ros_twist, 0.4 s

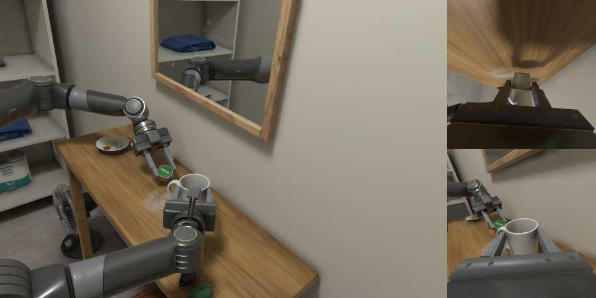R 603 333 87, -7 99 -14, 100 7 0, 67. L 499 473 49, 55 -57 -61, 76 64 9, 44. Camera 677 -289 581, -2 87 -50, 99 7 9

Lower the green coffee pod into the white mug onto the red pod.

right_twist: {linear: {x: 0.000, y: 0.000, z: 0.000}, angular: {x: 0.00, y: 0.00, z: 0.00}}
right_gripper: {position: 0.067}
left_twist: {linear: {x: -0.004, y: -0.014, z: -0.010}, angular: {x: -0.49, y: -0.19, z: 0.14}}
left_gripper: {position: 0.042}
